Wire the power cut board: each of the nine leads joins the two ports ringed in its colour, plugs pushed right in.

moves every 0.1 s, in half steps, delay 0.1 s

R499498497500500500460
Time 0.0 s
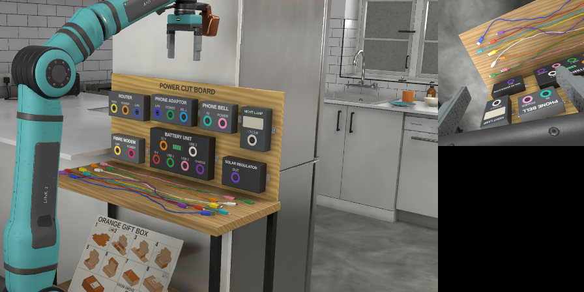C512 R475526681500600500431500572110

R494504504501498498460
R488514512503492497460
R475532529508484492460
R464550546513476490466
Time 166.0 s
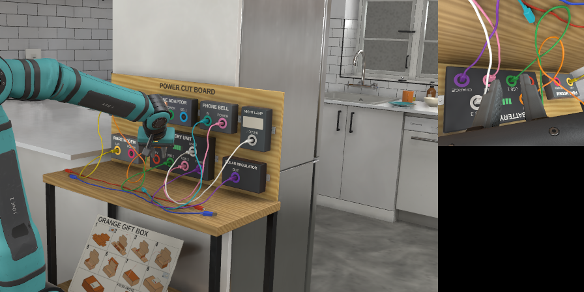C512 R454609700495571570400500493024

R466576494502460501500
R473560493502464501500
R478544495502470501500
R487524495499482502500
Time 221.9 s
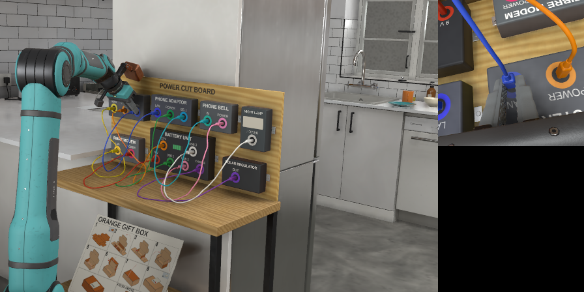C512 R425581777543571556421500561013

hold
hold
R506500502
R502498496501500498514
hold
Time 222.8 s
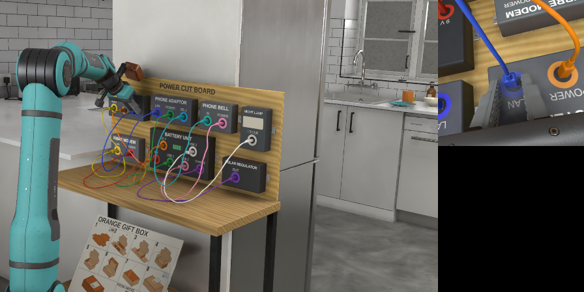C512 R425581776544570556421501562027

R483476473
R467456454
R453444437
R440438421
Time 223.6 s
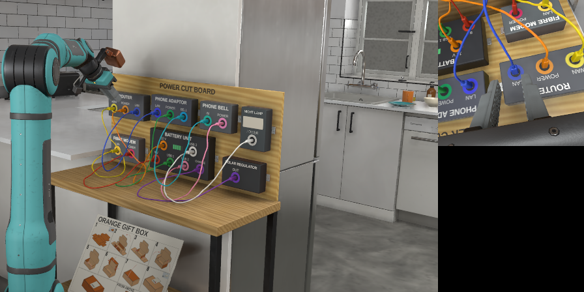C512 R407567753543571555421500562027

R425502399493500506500
R425512399491500507500
R427518400490500509500
R429520405490500509500
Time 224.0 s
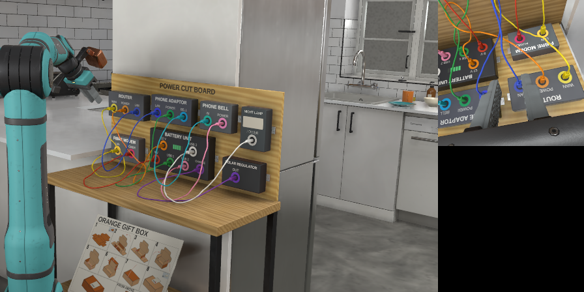C512 R393569735541575552421500562027

R433520411491500507500
R448516428491500505500
R462512450
R481506473497500503500
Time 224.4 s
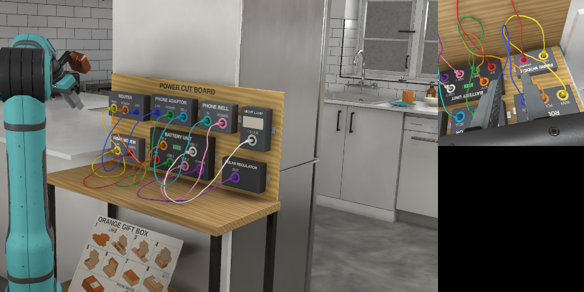C512 R383572722538579548421501562027

R492502488
hold
hold
hold
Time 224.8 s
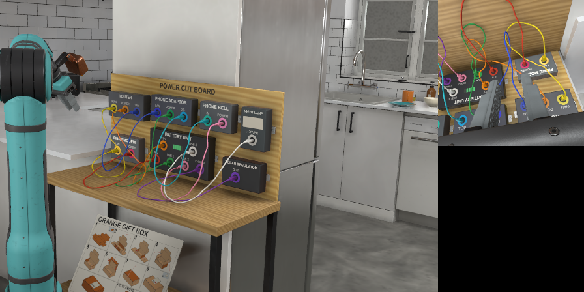C512 R382573721538580547421501562027

hold
hold
hold
hold
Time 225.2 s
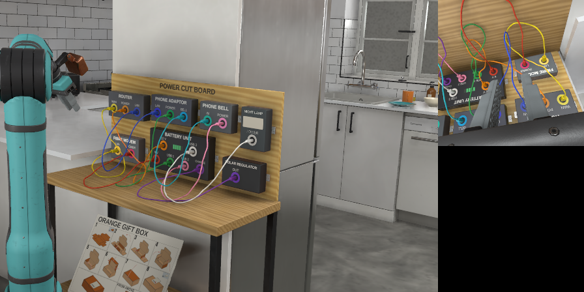C512 R382573721538580547421501562027

hold
hold
hold
hold
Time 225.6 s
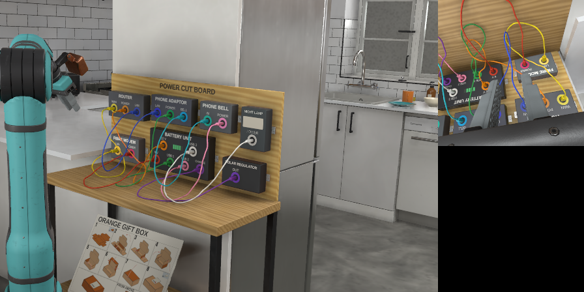C512 R382573721538580547421501562027

done
